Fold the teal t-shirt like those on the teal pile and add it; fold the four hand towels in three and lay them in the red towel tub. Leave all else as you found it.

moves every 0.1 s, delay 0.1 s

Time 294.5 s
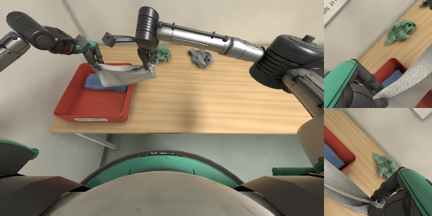C561 R478579352500600506481494598007t516529625i521552626m504551626r487547622l472549609e568541305 L428580351500600507480507402005t516469626i521449626m504449626r487452622l472451610e375549256 E500557

R458500500e460495504 L457499501
R459500500e459495502 L458500501
R459501500e459493500 L458501500
R458502501e458487498 L458502500
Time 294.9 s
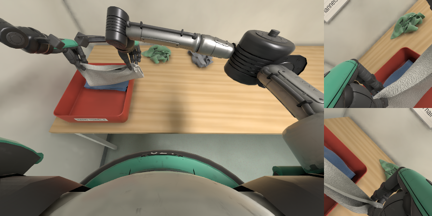C561 R460579352500600506481494598007t516529625i521552626m504551626r487547622l472549609e551539307 L411580351500600507481507402005t516469626i521449626m504449626r487452622l472451610e371538248 E500557

R458503501e458490494 L458503500500500501500
R460504501e458496491 L459504501
R463506501e460499489 L462505501
R469506501 L468506500
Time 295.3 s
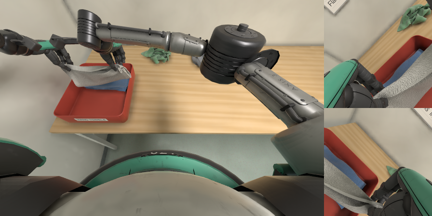C561 R441581352500600506481494598007t516529625i521552626m504551626r487547622l472549609e529536304 L391582351500600507480507402005t516469626i521449626m504449626r487452622l472451610e369528242 E500557

R478504501 L478504500
R487503500 L486502500
R495501500
hold
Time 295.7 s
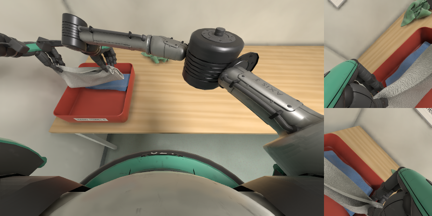C561 R434582352500600506481494598007t516529625i521552626m504551626r487547622l472549609e522536300 L385583351500600507481507402005t516469626i521449626m504449626r487452622l472451610e370527242 E500557

hold
hold
hold
hold
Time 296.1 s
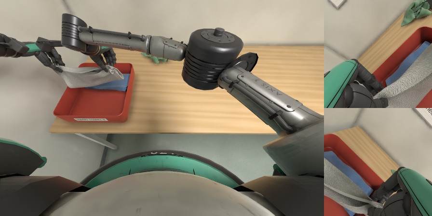C561 R434582352500600506481494598007t516529625i521552626m504551626r487547622l472549609e522536300 L385583351500600507481507402005t516469626i521449626m504449626r487452622l472451610e369527242 E500557

hold
hold
hold
hold
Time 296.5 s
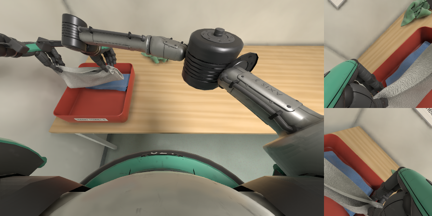C561 R434582352500600506481494598007t516529625i521552626m504551626r487547622l472549609e522536300 L385583351500600507481507402005t516469626i521449626m504449626r487452622l472451610e369527242 E500557

R500500500
hold
R500501500 L499500500
R500503499 L499503499
R500507499 L500507499
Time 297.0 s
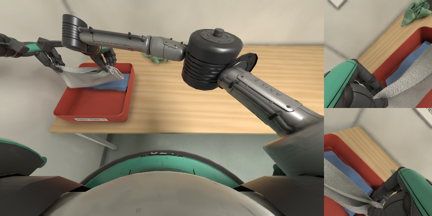C561 R434582353500600506481494598007t516529625i521552626m504551626r487547622l472549609e522536300 L384584351500600507481507402005t516469626i521449626m504449626r487452622l472451610e369527242 E500557

R500512498 L500513498
R500518498 L500518498
R500523497 L499523497
R501526496 L500525497499500500500
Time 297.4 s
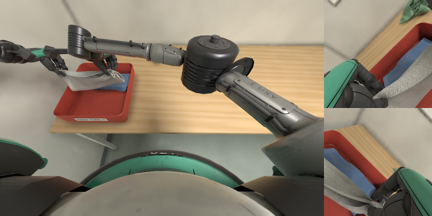C561 R434590352500600506481494598007t516529625i521552626m504551626r487547622l472549609e521540300 L384591350500600507481507402005t516469626i521449626m504449626r487452622l472451610e369528242 E500557

R500526495499500500500 L500527496
R500526495 L500526495
R500526494499500500500 L500526494499500500500
R501525494499500500500 L500526494
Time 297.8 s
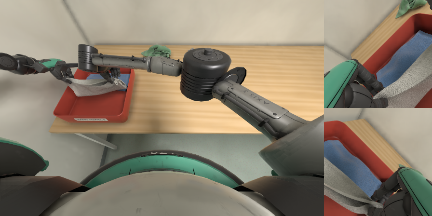C561 R434600350500600505481495598007t516529625i521551626m504551626r487547622l472549609e521544298 L384601349500600505481505402005t516469626i521449626m504449626r487452622l472451610e369530242 E500557

R501526493e499516494 L499525494499500500500
R501526492499500500500e499517494 L499525492
R500524490499500500500e499515494 L500524490
R501524488e500517494 L500524488499500501500
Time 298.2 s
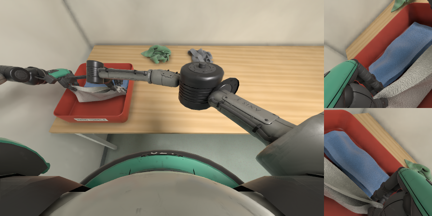C561 R434611347500600504481496598007t516529625i521551626m504551626r487547622l472549609e521550296 L384612346500600504481504402005t516469626i521449626m504449626r487452622l472451610e370533243 E500557

R501521485e502518493 L500521486
R501520482e503518493 L500520483500500500500
R500518480e503518493 L500519481
R501518479e503518492 L500518479
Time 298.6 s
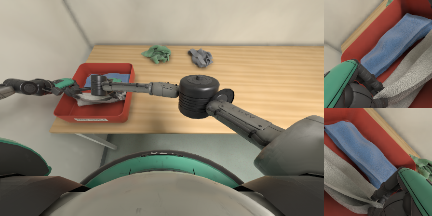C561 R434620340500600504481496598007t516529625i521551626m504551626r487547622l472549609e521557293 L384621339500600504481504402005t516469626i521449626m504449626r487452622l472451610e369533242 E500557

R501517479501500500500e503517492 L500517479501500500500
R500515479e503517491 L499515479502500500500
R500514479501500500500e502517490 L500514480502500500500
R501510483502500500500e502513492 L500510483
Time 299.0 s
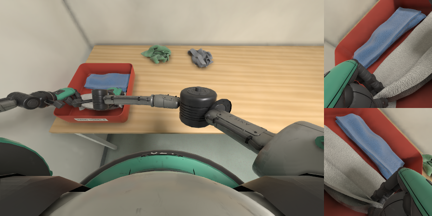C561 R433627331499600505481495598007t516529625i521552626m504551626r487547622l472549609e523567289 L384629330500600506481506402005t516469626i521449626m504449626r487452622l472451610e369527240 E500557

R501506488e502509494 L500507487501500500500
R501504492t501518495e501508495 L501504492
Re500505497 L501503496
hold
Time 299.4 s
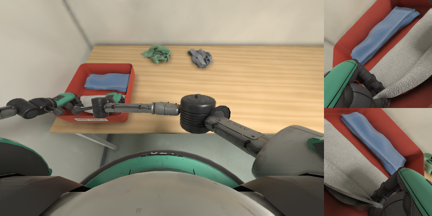C560 R433629327499600507481493598007t516529625i521552626m504551626r487547622l472549609e523570287 L384630326500600508480507402006t516469626i521449626m504449626r487452622l472451610e369526240 E500557

R500502500500500499500
hold
hold
R501501500499500500500 L499501500499500500500
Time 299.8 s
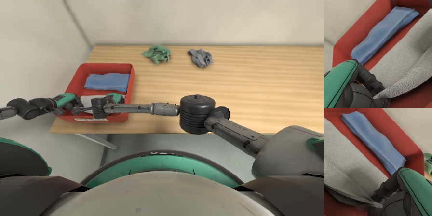C560 R433629327500600507481493598007t516529625i521552626m504551626r487547622l472549609e523570287 L384630326500600508481507402006t516469626i521449626m504449625r487452622l472451610e369526239 E500557

Rt500513497i500497499m500501500r499505501l498505501 Lt500487496i499504498m500499499r500496500l498495501
R500501501499500500500t499497499i501514501m500512500r499516502l497519503 Lt499503499i500486502m500484501r499480502l497483503
Rt499483499i501529501m500530501r500534500l499530502 L499501500499500500500t499519499i500469501m500474501r499470501l499469501
R500500501499500500500t499479499i500527499m501532500r499534500l502530499 L499500501498500500500t499523499i500473500m500472500r500473499l502470499
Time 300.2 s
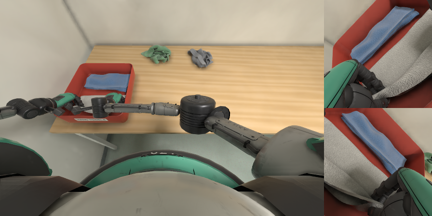C560 R434629327500600506481494598023t515525625i521564627m503564626r486563624l469567612e523570287 L384630326500600507480506402023t515474625i521437627m504435626r486434624l469434612e369525240 E500557

Rt500480499i499521497m501523499r501521498 L500500501t500519499i499479497m501478498r502485498l502480498
R500499501499500500500t500491500i499515497m501512498r501509498l502509498 Li499483495m501483497r501491498l502489498
R500499500499500500500t500498500i500506499m500506498l501505499 L501499501499500500500t500502500i499486496m501488498r501494499
R500498500499500500500i500501500m500501500 Li500492499m500495500
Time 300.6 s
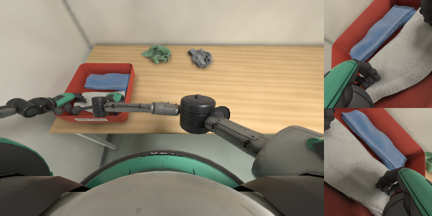C561 R434629327500600505481495598065t515507624i521587625m504587625r487585622l472586610e523570287 L384630326500600505480505402065t515492624i520413624m504412624r487418622l472413610e369525240 E500557

R500498500499500500500m500498501 L500499500499500500500i501502502m500503502
R500499500499500500500m500497501 L500499500i501507503m499506502r500499500
R500499500499500500500 L500499500499500500500
Lm500503500
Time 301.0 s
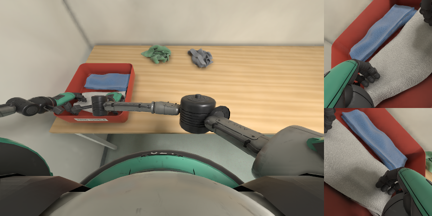C561 R434628327500600504481496598062t515508624i521586625m504586626r487586622l472588609e523569287 L384630326500600504481504402064t515492625i521413625m504413625r488415622l472412610e369525240 E500557

R500499500499500500500 L500499500499500500500
Lm500501500
R500499500499500500500 L500499500499500500500
hold
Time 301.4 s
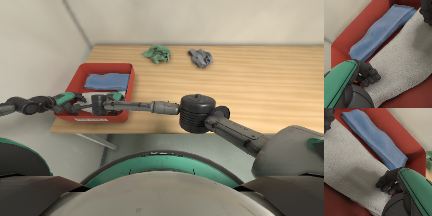C561 R434628327500600502481498598062t515508624i521586625m504585626r487586622l472588609e523569287 L384630326500600502481502402062t515492625i521414626m504415625r488414622l472412610e369525240 E500557

R500499500499500500500 L501499500499500500500
hold
R500499500499500500500 L500498500499500500500
hold
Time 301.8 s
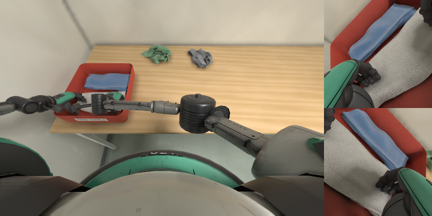C561 R434628327500600501481499598062t515508624i521586625m504585626r487586622l472588609e523569287 L384630326500600501480501402062t515492625i521414626m504415625r488414622l472412610e369525240 E500557

R501499501499500500500 L500499500499500500500
hold
R500499500
hold
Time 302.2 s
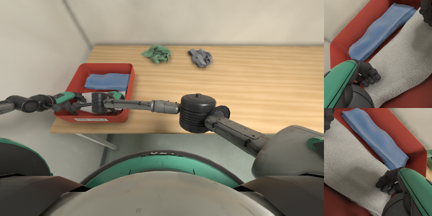C561 R434628327500600500481500598062t515508624i521586625m504585626r487586622l472588609e523569287 L384629326500600500481500402062t515492625i521415626m504415625r488414622l472412610e369525240 E500557

hold
R500497500 L500496500
R501492499499500500500 L500492499499500500500
R501485499 L501485499
R501479499498500500500 L501479499498500500500
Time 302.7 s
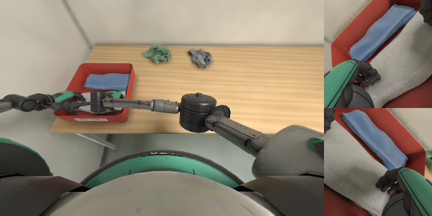C561 R434625327500600499481501598062t515508624i521586625m504585626r487586622l472588609e524568288 L384626326500600499481499402062t515492625i521415626m504415625r488414622l472412610e370522240 E500557

R500473500e503489510 L501473499
R501470501499500500500e503482515 L502470500498500500500
R502469504e504481514 L503469504500500500500
R503469508501500500500e504479513 L503469507
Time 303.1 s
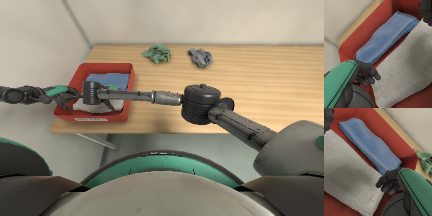C561 R434612327500600498481502598062t515508624i521586625m504585626r487586622l472588609e525562293 L385614326500600498481498402062t515492625i521415626m504415625r488414622l472412610e371512239 E500557

R504470511e505478513 L504470510502500500500
R505472513501500500500e505479512 L506472513
R509475515501500500500e508479513 L509475515501500500500e500500498
R513478518e512480513 L513478517
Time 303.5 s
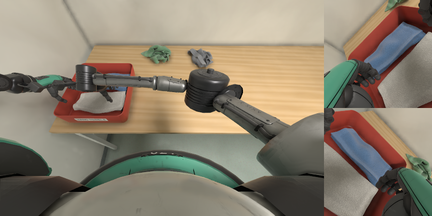C560 R437601333500600500481500598062t515508624i521586625m504585626r487586622l472588609e527553298 L387603332500600500481500402062t515492625i521415626m504415625r488414622l472412610e372509238 E500557

R518482519e516486511 L518482518
R521485519e519486511 L521485518
R523488518e522484511 L523487519
R523489518e521488509 L524490518
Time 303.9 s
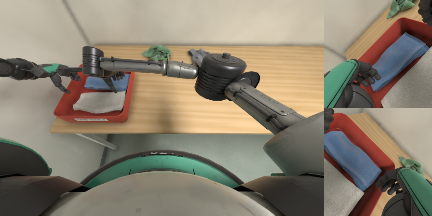C561 R445595341500600500481500598062t515508624i521586625m504585626r487586622l472588609e535547303 L395596339500600500481499402062t515492625i521415626m504415625r488414622l472412610e370515240 E500557

R521491516e519493506 L521491516
R518493515 L518494514
R513495510 L512495510
R509497506 L508497506
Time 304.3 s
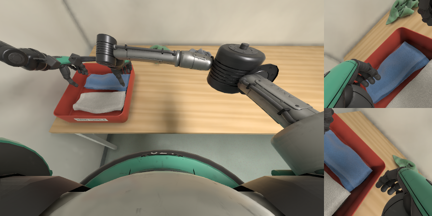C561 R452592346500600500481500598062t515508624i521586625m504585626r487586622l472588609e542545305 L403593345500600500481500402062t515492625i521415626m504415625r488414622l472412610e370532243 E500557

R504499503 L504498503
hold
hold
hold
R504499501501500500500t500505500i500494501m500495500r500495500l500496500 L503499501501500500500t500496500i500504500m500505500r500505500l500503500
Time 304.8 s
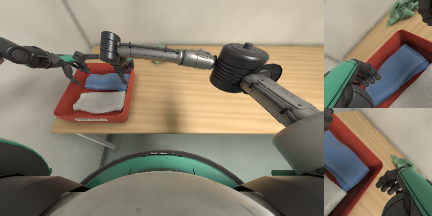C561 R454592347500600500481500598062t515508624i521586625m504585626r487586622l472588609e543545305 L404593346500600500480500402062t515492625i521415626m504415625r488414622l472412610e370536243 E500557

R510499503502500500500 L506498504502499500500
R520499507503501500500i500495500m500495500r500495500 L512497508503499500500t500496500i500504500m500505500r500505500l500503499
R529499511504501500500t500503500i500499500m500499500l500497500 L517496512504499500500t500499500i500500499m500501500l500503499
R536498515506502500500t500507499i500497499m500498499 L523496516506499500500t500495500i500503500m500501500
